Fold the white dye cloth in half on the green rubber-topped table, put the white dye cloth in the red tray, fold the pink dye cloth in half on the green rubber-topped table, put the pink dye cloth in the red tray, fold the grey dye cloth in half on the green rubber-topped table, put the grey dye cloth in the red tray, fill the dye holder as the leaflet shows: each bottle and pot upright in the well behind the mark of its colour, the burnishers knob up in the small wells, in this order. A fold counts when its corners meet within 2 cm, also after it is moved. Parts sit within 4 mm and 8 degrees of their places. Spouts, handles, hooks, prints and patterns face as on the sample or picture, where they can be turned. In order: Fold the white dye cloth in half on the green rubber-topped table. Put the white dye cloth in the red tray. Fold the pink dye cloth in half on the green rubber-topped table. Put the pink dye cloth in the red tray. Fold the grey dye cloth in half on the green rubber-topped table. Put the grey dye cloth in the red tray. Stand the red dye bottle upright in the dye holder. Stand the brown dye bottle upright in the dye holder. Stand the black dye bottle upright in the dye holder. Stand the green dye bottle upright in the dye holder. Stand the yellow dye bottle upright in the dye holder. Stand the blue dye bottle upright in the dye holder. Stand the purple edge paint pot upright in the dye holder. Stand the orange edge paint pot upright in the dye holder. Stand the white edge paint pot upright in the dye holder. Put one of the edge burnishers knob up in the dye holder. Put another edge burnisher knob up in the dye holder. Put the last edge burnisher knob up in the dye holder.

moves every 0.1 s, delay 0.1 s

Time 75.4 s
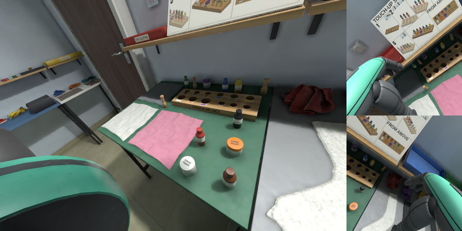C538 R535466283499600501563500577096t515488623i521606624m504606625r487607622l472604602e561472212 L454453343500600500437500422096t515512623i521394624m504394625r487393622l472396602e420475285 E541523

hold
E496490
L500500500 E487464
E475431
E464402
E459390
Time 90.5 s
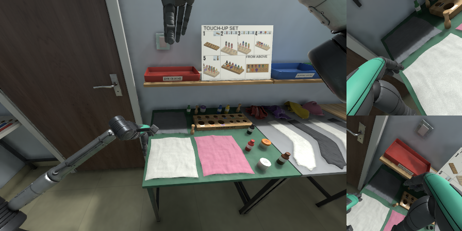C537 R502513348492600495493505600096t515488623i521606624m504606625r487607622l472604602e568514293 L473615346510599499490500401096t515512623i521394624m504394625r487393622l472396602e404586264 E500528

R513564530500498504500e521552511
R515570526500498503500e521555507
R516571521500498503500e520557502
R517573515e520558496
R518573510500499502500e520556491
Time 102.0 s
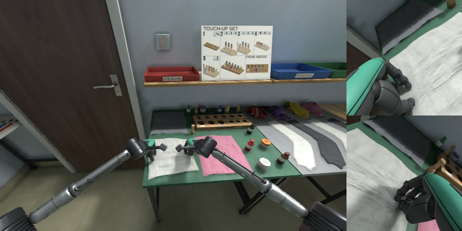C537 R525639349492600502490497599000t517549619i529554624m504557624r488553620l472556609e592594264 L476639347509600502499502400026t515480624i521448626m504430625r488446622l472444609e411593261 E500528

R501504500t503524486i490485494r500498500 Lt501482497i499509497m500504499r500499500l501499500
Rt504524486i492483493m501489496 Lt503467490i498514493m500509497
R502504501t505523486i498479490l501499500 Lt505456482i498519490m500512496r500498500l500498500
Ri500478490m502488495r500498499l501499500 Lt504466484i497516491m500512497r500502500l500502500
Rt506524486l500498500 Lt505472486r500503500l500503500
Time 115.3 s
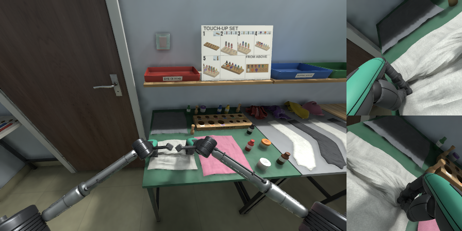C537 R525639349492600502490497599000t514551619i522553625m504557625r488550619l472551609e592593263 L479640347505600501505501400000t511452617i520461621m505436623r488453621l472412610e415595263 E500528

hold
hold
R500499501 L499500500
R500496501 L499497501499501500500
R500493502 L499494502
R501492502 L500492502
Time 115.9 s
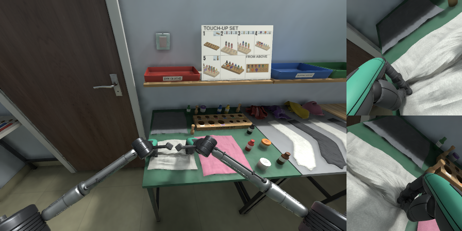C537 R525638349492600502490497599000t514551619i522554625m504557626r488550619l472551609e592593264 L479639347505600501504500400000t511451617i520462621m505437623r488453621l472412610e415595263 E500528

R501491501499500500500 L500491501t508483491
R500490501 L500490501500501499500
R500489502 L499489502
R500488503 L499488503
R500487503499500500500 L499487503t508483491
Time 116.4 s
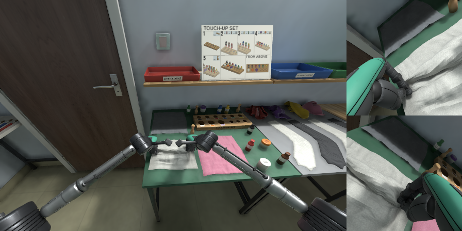C537 R525632350492600501490498599000t514551619i522554625m504557626r488550619l472551609e592592265 L479634348506600500503500400000t511451617i520462621m505438623r488453621l472412610e415594264 E500528

R500487502 L500487502500501499500
R500488502 L500487502
R501488502 L500487502
R500489502 L499488503
R500490502499500500500 L500490502499501499500
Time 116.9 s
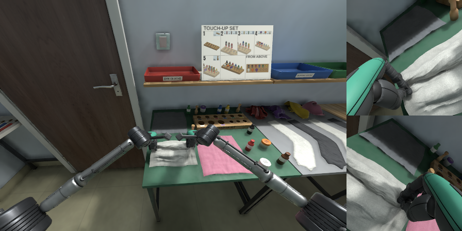C537 R525626352491600500490499599000t514551619i522554625m504557626r488550619l472551609e592590268 L479627349507600500502500400000t511451617i520461621m505438623r488453621l472412610e414592266 E500528

R500491502 L500491502
R501492502 L499492502
R501493501 L499492501
R501494501 L500493501
hold
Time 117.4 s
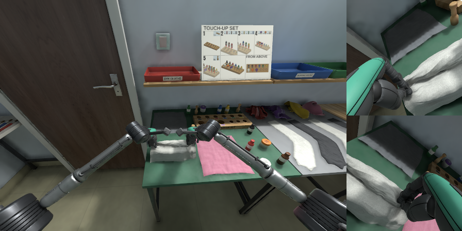C537 R525622352491600499490500599000t514551619i522554625m504557626r488550619l472551609e592589269 L479623350508600499502499400000t511451617i520461621m505438623r488453621l472412610e414591267 E500528

R500499500
hold
hold
hold
hold
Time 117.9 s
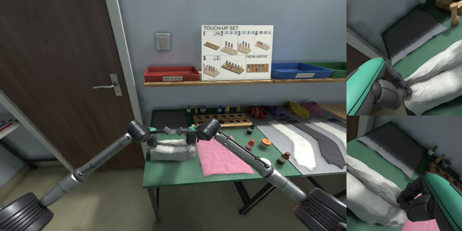C537 R525622352491600499490500599000t514551619i522554625m504557626r488550619l472551609e592589269 L479623350508600499502499400000t511451617i520461621m505438623r488453621l472412610e415591268 E500528

R500497502 L500497501501501500500
R500495504501500500500 L499495503502501500500
R500494505502500500500 L499493505
R500493505502500500500 L499493506502500499500
R500492506502500501500 L500492506503500499500
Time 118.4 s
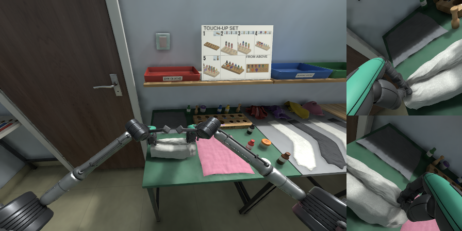C537 R525619354491600501490498599000t514551619i522554625m504557626r488550619l472551609e591588270 L479620352509600502501502400000t511451617i520461621m505437623r488453621l472412610e414590268 E500528

R500492506503500501500 L499491506503500500500
R500491507503500500500 L499490507503501500500
R500489508503500500500 L499489508504501500500
R500489508504500500500 L499489509504501500500
R500489509504500500500 L499489509504501500500
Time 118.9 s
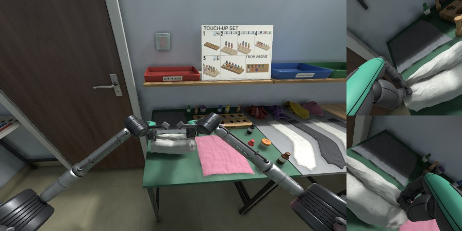C537 R525615358490599506490493599000t514551619i522554625m504557626r488550619l472551609e591588271 L478616356509599507500507400000t511450617i520461621m505437623r488453621l472412610e414589269 E500528

R500489509504500500500 L499489508504500500500
R500489508503500501500 L499489508503500500500
R500490507503501501500 L500489508503501499500
R501491507503501500500 L500490507503501499500e498495503
R501492507503500500500 L499492506503500500500e497495503
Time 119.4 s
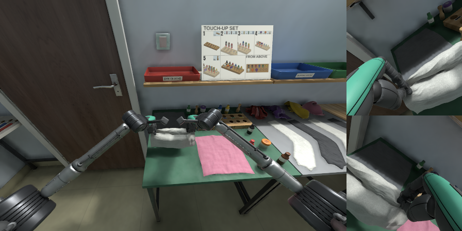C537 R525609363490599513491486599000t514551619i522553625m504557626r488550619l472551609e590586273 L478610361510599514498514401000t511450617i520461621m505437623r488453621l472412610e414587271 E500528

R500493506 L499493505503500500500
R500494505502500500500 L499494504
R500495504502500500500 L499494504502501500500
R500497502
hold
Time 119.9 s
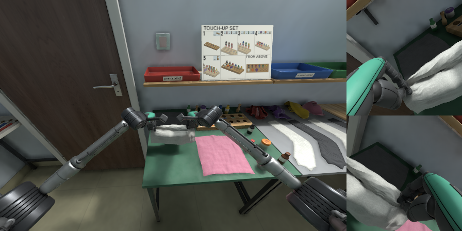C537 R525606366489598516490483598000t514551619i522553625m504557626r488550619l472551609e590585274 L478607364510598517497518402000t511450617i520461621m505437623r488453621l472412610e414586272 E500528

hold
hold
L500499500
hold
hold
hold
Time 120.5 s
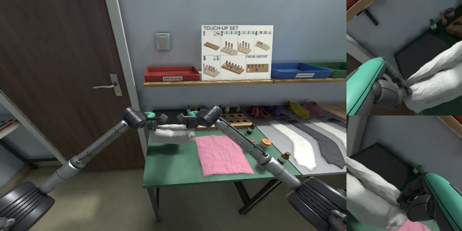C537 R525606366489598516490483598000t514551619i522553625m504557626r488550619l472551609e590585274 L478607364509598517497518402000t511450617i520461621m505437623r488453621l472412610e414586272 E500528

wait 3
R500503499501500500500 L500504500
R500507499e504500497 L500508499501500500500
R501510499502500500500 L500510499502500500500
R501509500 L500509499
R500510498502499500500 L500509499502500500500
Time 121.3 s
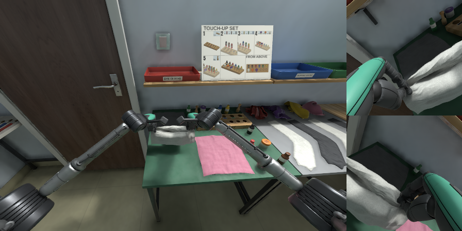C537 R525609366489598518490481598000t514551619i522553625m504557626r488550619l472551609e591586273 L478610364510598519497519402000t511450617i520462621m505437623r488453621l472412610e414587271 E500528

R500509499 L500510499
R500510498502500500500 L500510499502500500500
R500511498502500500500 L500510499502500500500
R500511498502499500500 L499510498502500500500
R501510498502499500500 L500510498502500500500
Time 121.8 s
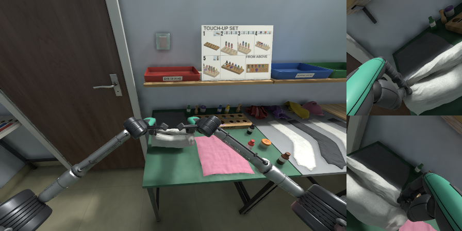C537 R525614365489597521490478597000t514551619i522553625m504557626r488550619l472551609e591588271 L478615363509597522497522403000t511450617i520462621m505437623r488453621l472412610e413589269 E500528

R501510498503500500500 L500510498503500500500
R501510497504500500500 L500511497503500500500
R501511495505500501500 L499510496504500500500
R500510492506500501500 L500510493506500500500
R500509488507500501500 L501509489507500499500
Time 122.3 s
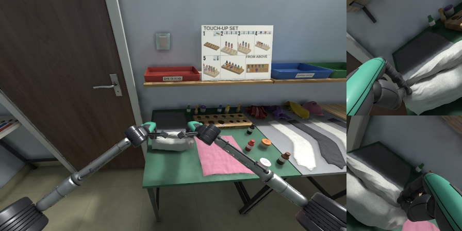C537 R525621364488595527489471595000t514551619i522553625m504557626r488550619l472551609e593592265 L478621362509596528497528404000t511450617i520462621m505437623r488453621l472412610e412593263 E500528

R500508485507500501500 L500509485508500499500
R501509483507500501500 L499509483508500500500
R501509482508500501500 L500509482508500500500
R500508482508500501500 L501508482507500500500
R500508483507500501500 L500508482507500500500e494505481
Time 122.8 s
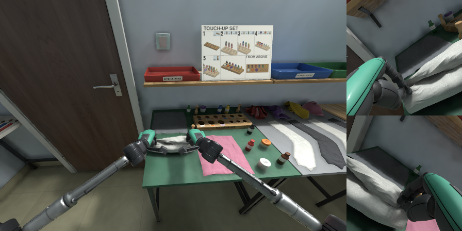C537 R525625357487591539489460591000t514552619i522552624m504557626r488550619l472551609e596596256 L478625355510591540497540409000t511450617i520462621m505437623r488453621l472412610e410596255 E500528

R500508483507500501500t506525485 L500508483507500500500e494504481
R501508484507500501500 L500508483507500500500e496505481
R501506484507500501500 L500507484507500499500
R501506484506500500500e503504481 L500507484507500499500
R500506484506500500500e502504482 L500506485506500500500
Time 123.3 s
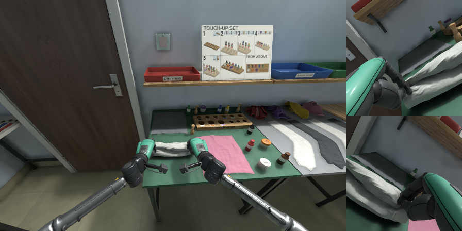C537 R525629347485585551490447584000t514552619i522552624m504558626r488550619l472551609e598600243 L478629346511585552497553415000t511450617i520462621m505437623r488453621l472412610e407599242 E500528

R500506485506500501500e500505481 L500506485506500500500
R501506486506500501500e499505480 L500506486506500500500
R501504487506500501500m501485493 L500505486505500500500
R500504487505500500500 L500504487505500500500
R500504488504500500500 L500504488504499500500
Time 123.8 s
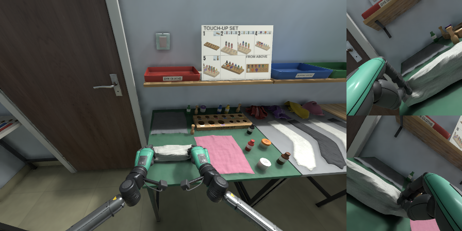C537 R525631340484578560491438578000t513552619i522552624m503558626r488550619l472551609e597602232 L479632338511579561497561421000t511450617i520462621m505437623r488453621l472412610e407601234 E500528

R501504489504500501500t507524484 L501503489504499499500
R500504489504500501500 L501503489504500499500
R500503489503500500500 L500503490504500500500
R500502490503500500500 L500503490503500500500
R501502491503500500500 L500502491503500500500
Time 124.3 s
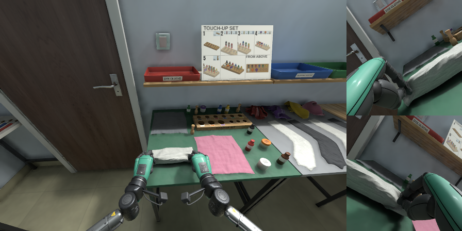C537 R525633334483574565491433574000t513553619i522551624m503558626r488550619l472551609e596603225 L479633333511574567498567426000t511450617i520462621m505437623r488453621l472412610e407602228 E500528

R500502492503501500500 L500502492503500500500
R500502492503501501500 L500502492503500500500
R500502492503500501500 L500502492
L500501495501500500500
hold
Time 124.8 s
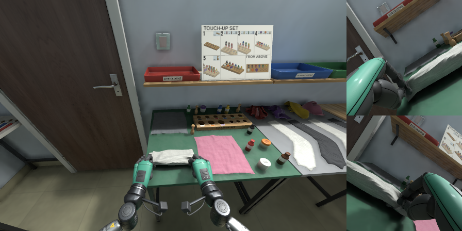C537 R525634330483570569492429570000t513553619i522551624m503558626r488550619l472551609e595604220 L479634329511571570498570429000t511450617i520462621m505437623r488453621l472412610e407602224 E500528

hold
R500500500
hold
Rt506522486i498483491m502486493 Lt507485492i498511493r500499500l500501500
Rt504508495i498493496m501493496r500506502l499506501 Lt506496499i500498500m499500500r499493501l500504501
Rt502485503i500508500m501505498r500511502l499511500 Lt505514505i501481504m499496502r497480503l500509501
Rt502472506i500514501m501511499r500515502l500519500 Lt504525507i502470505m499494502r500480501l500514500
